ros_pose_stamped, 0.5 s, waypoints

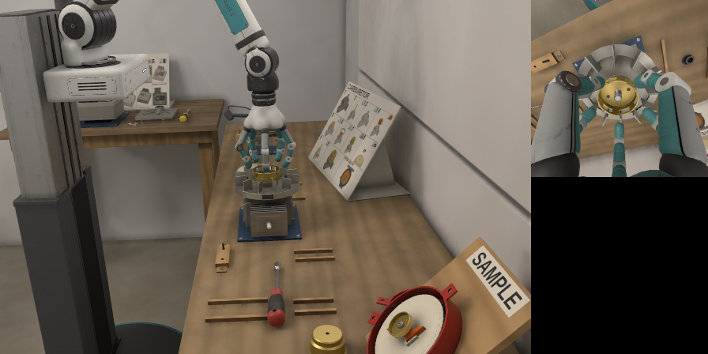R 521 -151 1008, 1 -1 -100, 96 29 0, 79, tips 0 -47 146, 45 -15 147, 28 38 147, -28 38 147, -46 -15 147. Base. Camera 544 -1494 1446, -2 94 -34, 100 1 -4
pose: {position: {x: 0.5209, y: -0.1506, z: 1.0075}, orientation: {x: 0.595, y: 0.804, z: -0.004, w: 0.006}}
gripper: {position: 0.0788}
thumb: {thumb_x: 0.0000, thumb_y: -0.0473, thumb_z: 0.1463}
index: {index_x: 0.0454, index_y: -0.0152, index_z: 0.1466}
middle: {middle_x: 0.0278, middle_y: 0.0384, middle_z: 0.1466}
ring: {ring_x: -0.0283, ring_y: 0.0382, ring_z: 0.1465}
little: {little_x: -0.0457, little_y: -0.0152, little_z: 0.1468}
base: {forward: 0.0000, left: 0.0000, turn_left: 0.000}

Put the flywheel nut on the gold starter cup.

pose: {position: {x: 0.5297, y: -0.0718, z: 1.0367}, orientation: {x: 0.453, y: 0.891, z: -0.005, w: 0.003}}
gripper: {position: 0.0797}
thumb: {thumb_x: 0.0000, thumb_y: -0.0481, thumb_z: 0.1461}
index: {index_x: 0.0460, index_y: -0.0151, index_z: 0.1466}
middle: {middle_x: 0.0278, middle_y: 0.0387, middle_z: 0.1466}
ring: {ring_x: -0.0284, ring_y: 0.0385, ring_z: 0.1465}
little: {little_x: -0.0460, little_y: -0.0158, little_z: 0.1468}
